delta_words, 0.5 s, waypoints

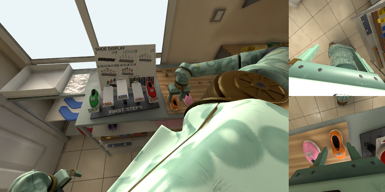R 194 523 424, 0 100 1, -99 0 -11, 60. L -354 641 5, 0 100 0, 65 0 76, 110. Base. Head -50 49. Camera 1409, 0 76 65, 100 0 0

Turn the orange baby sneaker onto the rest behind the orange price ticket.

R right 1 down 40 tipaway 0 close 40 L right 0 B500500500
